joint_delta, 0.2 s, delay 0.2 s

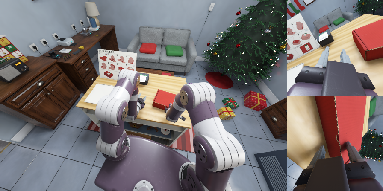R joints -30 31 29 115 31 -39 -93, 467 -38 853, 68 2 -73, 73 2 68, 71. L joints 4 29 48 120 -2 -91 -35, 471 210 912, 96 3 -26, -12 -83 -54, 39. Torso joints 675. Base. Head 21 52. Camera 12 28 1544, 58 22 -78, 35 -94 0

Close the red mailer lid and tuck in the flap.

R500502499499501505498499 L532538457426495585315500 B500500500 E499500
